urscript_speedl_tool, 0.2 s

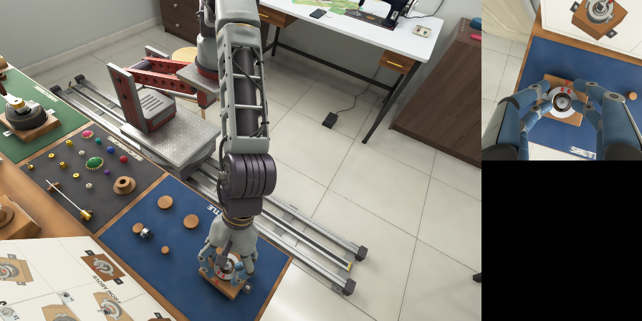R 19 576 162, -9 94 -34, -96 1 29, 35, tips 18 -25 147, 18 26 147, -18 23 145, -18 -24 145. Camera 1426, 7 77 63, 100 -9 0

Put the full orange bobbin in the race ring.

speedl(in_tool([0.000, 0.000, 0.000, 0.00, 0.00, 0.00]), a=5)
rq_move(183)
set_thumb([0.000, 0.000, 0.000])
set_index([0.000, 0.000, 0.000])
set_middle([0.000, 0.004, 0.005])
set_ring([0.000, -0.005, 0.005])
